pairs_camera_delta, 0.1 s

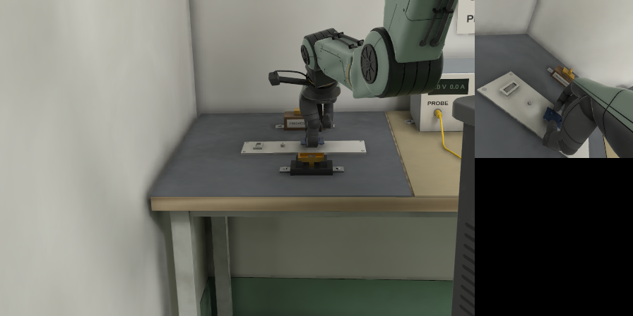R 165 -33 1502, 4 94 33, 7 -33 94, 13, tips 22 33 129, 23 77 131, 8 53 89, -13 48 79. Camera 1300, -5 -94 -33

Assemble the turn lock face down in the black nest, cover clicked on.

position x=+0 y=+0 z=+0 grip=-13 thumb thumb_x=+0 thumb_y=+4 thumb_z=-2 index index_x=+0 index_y=-4 index_z=-2 middle middle_x=+0 middle_y=+0 middle_z=-4 ring ring_x=+0 ring_y=+0 ring_z=-4
